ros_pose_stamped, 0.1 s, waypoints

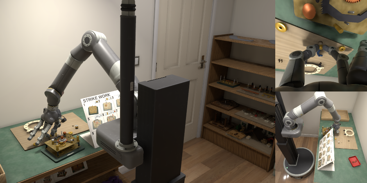R 625 202 48, 15 12 -98, -35 93 6, 8, tips 0 -18 176, 30 121 160, 0 14 178, -30 123 159. Base. Camera -746 699 842, 71 -61 -35, -65 -76 3
pose: {position: {x: 0.6247, y: 0.2022, z: 0.0475}, orientation: {x: -0.175, y: 0.980, z: 0.045, w: 0.083}}
gripper: {position: 0.0085}
thumb: {thumb_x: 0.0000, thumb_y: -0.0177, thumb_z: 0.1758}
index: {index_x: 0.0303, index_y: 0.1212, index_z: 0.1602}
middle: {middle_x: 0.0000, middle_y: 0.0141, middle_z: 0.1780}
ring: {ring_x: -0.0303, ring_y: 0.1226, ring_z: 0.1589}
base: {forward: 0.0000, left: 0.0000, turn_left: 0.000}

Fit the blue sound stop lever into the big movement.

pose: {position: {x: 0.6248, y: 0.2023, z: 0.0574}, orientation: {x: -0.175, y: 0.980, z: 0.045, w: 0.083}}
gripper: {position: 0.0000}
thumb: {thumb_x: 0.0000, thumb_y: -0.0087, thumb_z: 0.1723}
index: {index_x: 0.0303, index_y: 0.1215, index_z: 0.1598}
middle: {middle_x: 0.0000, middle_y: 0.0007, middle_z: 0.1725}
ring: {ring_x: -0.0303, ring_y: 0.1231, ring_z: 0.1585}
base: {forward: 0.0000, left: 0.0000, turn_left: 0.001}
